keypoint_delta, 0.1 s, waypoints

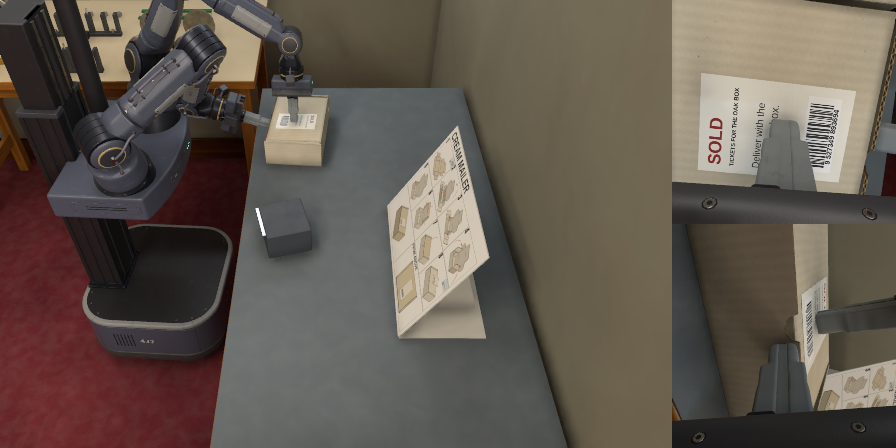R -208 1022 1459, 95 31 -6, 31 -95 -2, 0. L -122 1001 1455, 1 98 -18, -100 2 5, 0. Base. Camera 1873, 0 70 71, 100 0 0

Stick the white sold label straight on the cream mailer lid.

R501501500500499501500499501 L489505499496499501496500501 B500501500
